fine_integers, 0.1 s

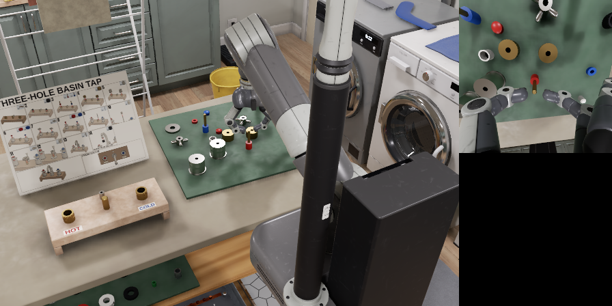R 656 -107 82, -1 0 -100, -28 -96 0, 26, tips 0 -26 158, 30 124 157, 0 23 160, -30 122 159. Base. Camera -552 558 1054, 71 -35 -61, -45 -89 -2
65637,-10731,8214,31090,-4458,-101,2581,0,-2590,15830,3034,12448,15724,0,2321,16025,-3034,12224,15925,0,0,0

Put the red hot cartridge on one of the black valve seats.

65649,-10728,5501,31089,-4478,-69,2573,0,-2608,15824,3034,12447,15741,0,2330,16016,-3034,12469,15687,11,0,-3
